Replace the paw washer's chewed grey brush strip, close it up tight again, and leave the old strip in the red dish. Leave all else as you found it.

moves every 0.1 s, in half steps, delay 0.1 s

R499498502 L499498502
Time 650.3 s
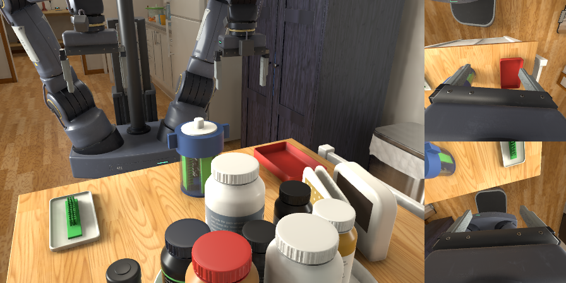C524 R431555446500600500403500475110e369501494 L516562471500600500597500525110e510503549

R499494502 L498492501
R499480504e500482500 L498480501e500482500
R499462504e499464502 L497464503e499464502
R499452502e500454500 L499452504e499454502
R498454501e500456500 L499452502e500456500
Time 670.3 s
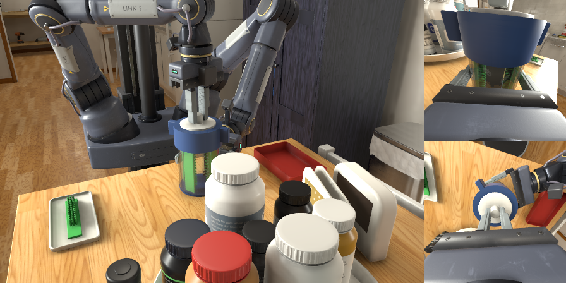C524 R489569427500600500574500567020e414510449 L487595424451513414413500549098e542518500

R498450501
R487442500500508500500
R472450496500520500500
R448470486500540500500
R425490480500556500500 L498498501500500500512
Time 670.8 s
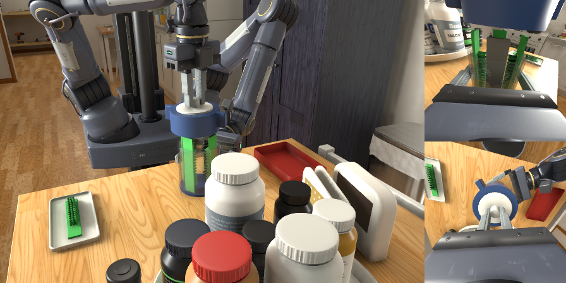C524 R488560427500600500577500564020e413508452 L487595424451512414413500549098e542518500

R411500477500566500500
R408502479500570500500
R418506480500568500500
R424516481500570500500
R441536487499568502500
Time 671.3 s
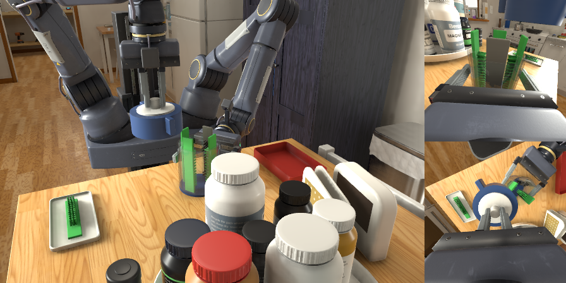C524 R465558421500600500600500508020e397501459 L487595424451512414413500549110e542518500

R459558490499568502500 L501498504
R476578495500570500500 L510490516
R486586498500570500500 L518480530
R489588501500566500500 L526468547
R489588501500566500500 L530458559500502500460
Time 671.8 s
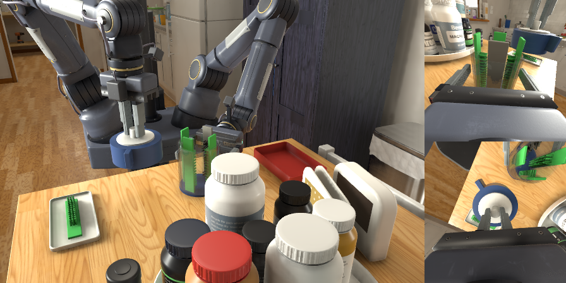C524 R455575418500600500584500446020e392500461 L489593427451513414413500549110e543516503

R492572500500554500500 L530448553500506500460
R496554501500538500500e506512481 L524446538500508500460
R498538501498522499500 L517452526500508500500
R498526501498510499500 L511464514500508500500
R498520501 L505478506498506499460
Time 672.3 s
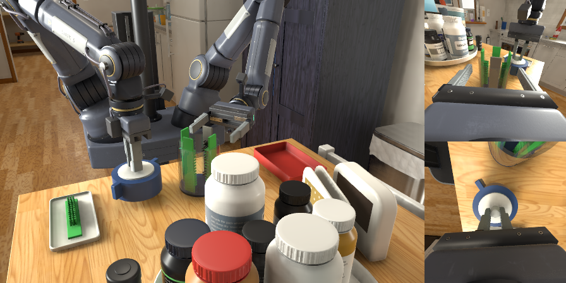C524 R454593418500600500554500416020e394502457 L496581439447513416415499553096e542504522

R499520502 L501492502498502499468
R499512502
hold
hold
R499498502500500500524 L488498490500500500492
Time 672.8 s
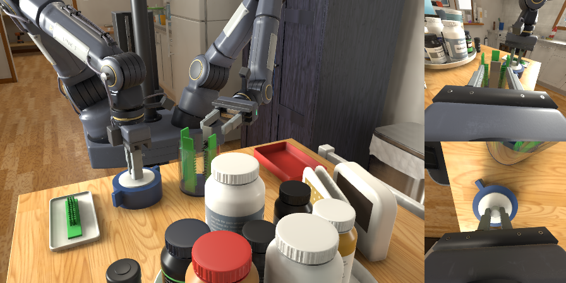C524 R454597418500600500553500415020e395503456 L497578439445512417417500555050e541503525

L479498479
L478500477
L481498480
L489498488
hold
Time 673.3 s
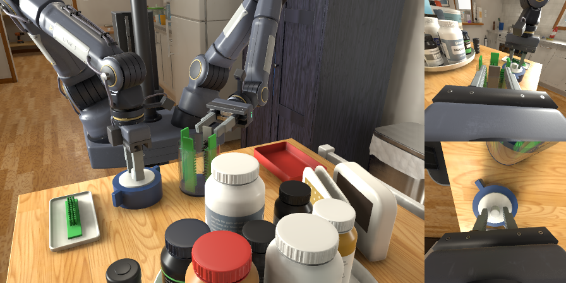C524 R454597418500600500553500415041e395503456 L493578435445512417417500555042e541504521

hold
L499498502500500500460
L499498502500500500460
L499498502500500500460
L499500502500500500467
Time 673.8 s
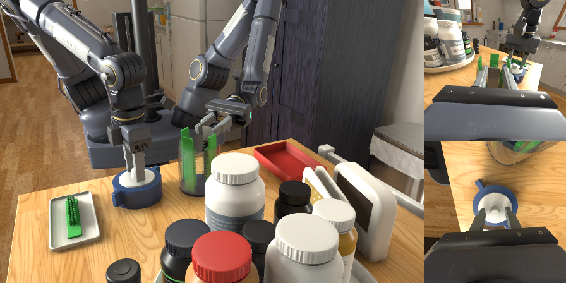C524 R454597418500600500553500415044e395503456 L493578434445512417417500555027e540504520

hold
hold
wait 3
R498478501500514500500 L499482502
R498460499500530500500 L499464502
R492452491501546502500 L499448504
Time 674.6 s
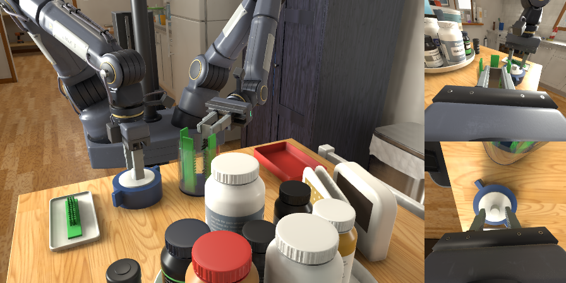C524 R454596418500600500550500413044e395503457 L493577434445513417417499555025e540503521

R482460482502556507500 L498442501
R472480467505562512500 L498432501
R465502456506560514500 L499430502
R460510451507562517500 L499426502
R460510453507560517500 L498430501
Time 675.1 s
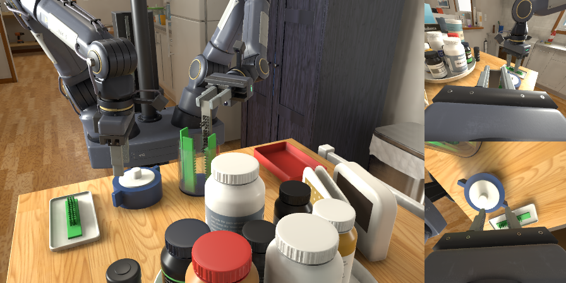C524 R447589409492600506496506400044e397503457 L493560434445513417417500555025e533496535

R462510453506560516500 L499440502
R462512451506560516500 L499456502
R462512451507562517500 L499474502
R462510451507562517500
R462510453506560516500
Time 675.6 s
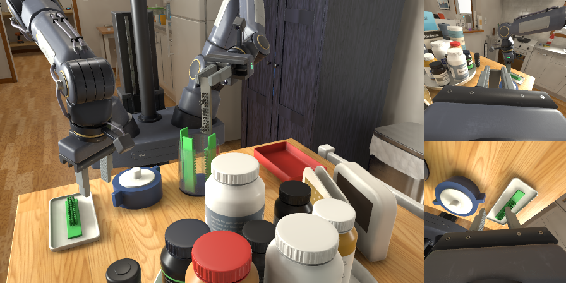C524 R437592396484597520441507419044e404511447 L493548434445513417417500555025e528493544

R464510454506558514500
R467514457506556514500
R470520460506552514500 L499498502
R480532475503534509500
R492538491
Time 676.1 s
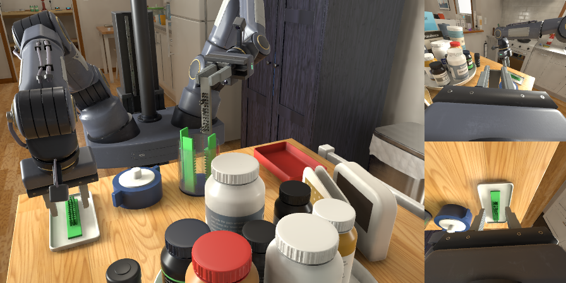C524 R429597384485593534409501459044e409525437 L493548434445513417417500555025e528493545

R498526501500502500500
hold
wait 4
R501498502
hold
R501498502 L501500502
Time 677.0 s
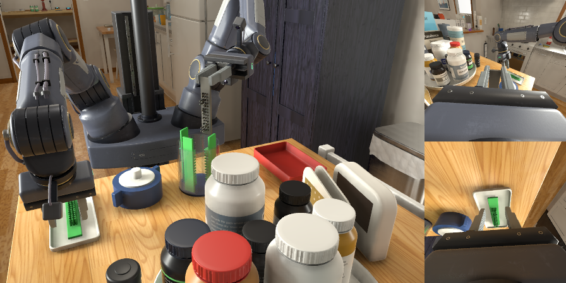C524 R428601384486593535408501461044e409528435 L493548434445513417417500555025e528493545

hold
hold
R501514502500500500496 L508504500511496497500
R503528503 L518508501522492496500
R503530505 L529514500533488493500
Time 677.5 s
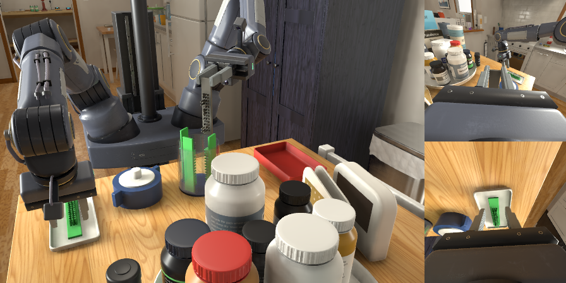C524 R429602384486593535408501461044e410528434 L494549434446515417416499555025e527492545

R501522502 L535518500540486491500
R499516502 L540518499543484490500
R498512501498500499460 L542518500543484490500
L539516501540484491500
R499500502 L541518502543482490500
